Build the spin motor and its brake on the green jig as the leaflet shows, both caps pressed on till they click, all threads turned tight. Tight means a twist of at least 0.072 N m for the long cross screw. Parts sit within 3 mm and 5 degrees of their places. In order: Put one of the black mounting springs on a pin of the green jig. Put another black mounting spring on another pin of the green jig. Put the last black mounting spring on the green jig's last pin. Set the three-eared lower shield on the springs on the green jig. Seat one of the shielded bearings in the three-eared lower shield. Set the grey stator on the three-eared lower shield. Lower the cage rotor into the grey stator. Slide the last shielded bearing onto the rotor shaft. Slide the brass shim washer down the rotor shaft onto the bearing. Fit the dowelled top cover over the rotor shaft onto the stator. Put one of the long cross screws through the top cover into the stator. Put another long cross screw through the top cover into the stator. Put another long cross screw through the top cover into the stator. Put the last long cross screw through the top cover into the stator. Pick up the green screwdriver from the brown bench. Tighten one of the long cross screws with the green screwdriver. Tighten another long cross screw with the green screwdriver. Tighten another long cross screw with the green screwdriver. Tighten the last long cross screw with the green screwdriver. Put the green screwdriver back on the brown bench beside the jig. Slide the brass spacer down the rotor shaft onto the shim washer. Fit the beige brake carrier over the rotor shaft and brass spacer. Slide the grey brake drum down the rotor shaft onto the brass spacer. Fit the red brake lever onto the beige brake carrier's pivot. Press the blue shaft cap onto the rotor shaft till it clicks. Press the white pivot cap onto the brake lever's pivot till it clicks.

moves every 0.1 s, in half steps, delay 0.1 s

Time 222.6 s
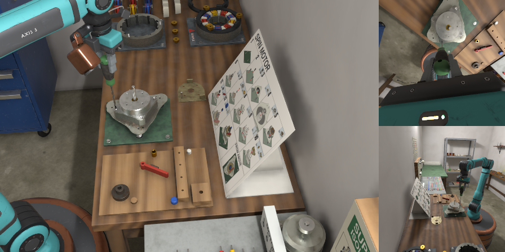C546 R439690491500600500586500448031

R501494497500376500500
R501498497500368500500
R501498497499366498500
R502498499499364498500
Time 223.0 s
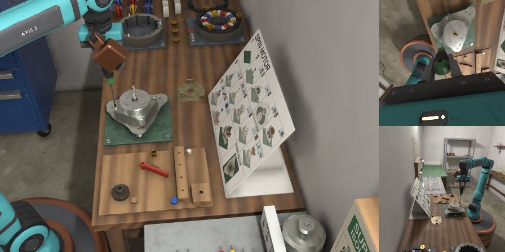C546 R440689491500600500599500512031

R500498500499364498500
R500498500500364500500
R500498500500364500500
R500498500502364499500
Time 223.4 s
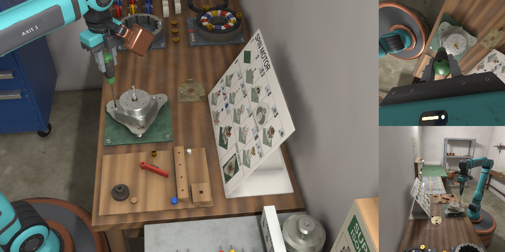C546 R440689491500600499560500580031

R500498500502364499500
R498498501502364499500
R498498501500364500500
R498500501500364500500
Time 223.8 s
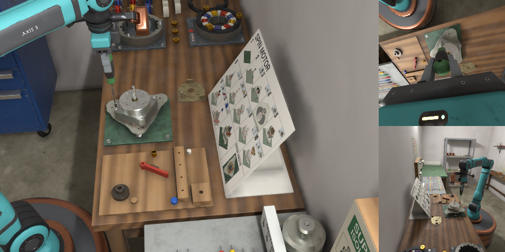C546 R440689491500600500483500599031

R498500501500364500500
R498498501500364500500
R496498502500364500500
R496498502500364500500
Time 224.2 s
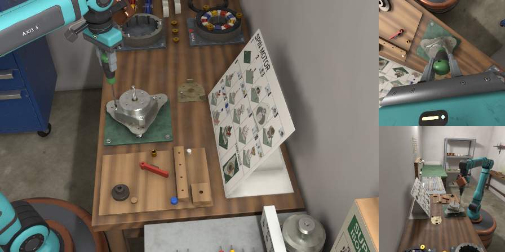C546 R440689492501600500417501556031

R496498500498364501500
R496498500498364501500
R496498500498364501500
R497498499500364500500
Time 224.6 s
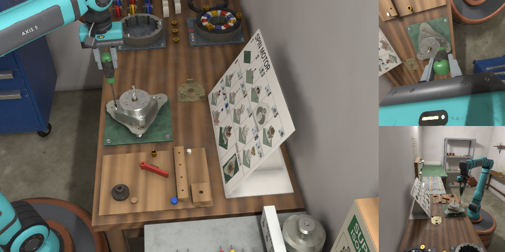C546 R440689492501600500402501479031

R497498497500364500500
R497498497498370501500
R497498497498408501500
hold
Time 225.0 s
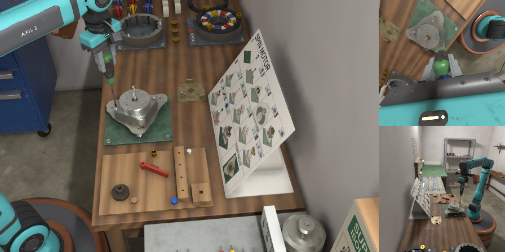C546 R439689492501600501447501415031

R497498499500484500500
hold
hold
hold
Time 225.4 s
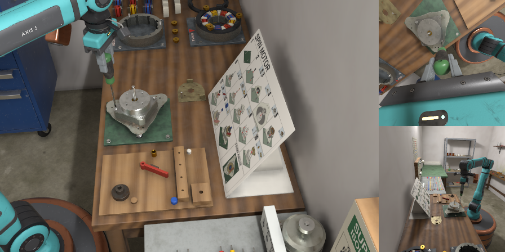C546 R439690492500600500466500406031

R499504498500516500500
R500508500500536500500
R500508500500572500500
R500504500500604500500
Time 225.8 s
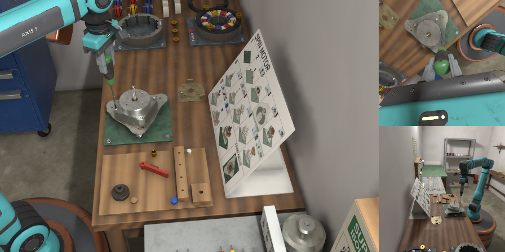C546 R439691492500600500455500411031

R500500500502624499500
R502500499502632499500
R502500499502636499500
R502500499502636499500
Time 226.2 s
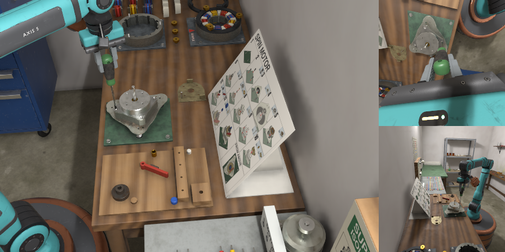C546 R440691492500600500407500462031

R501500497502636499500
R501500497502636499500
R501500497501636497500
R499500498499636498500
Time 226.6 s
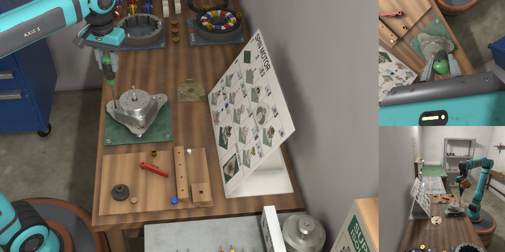C546 R440691492499600500409499541031

R499500498499636498500
R498500496501636497500
R498500496501636497500
R498500496501636497500
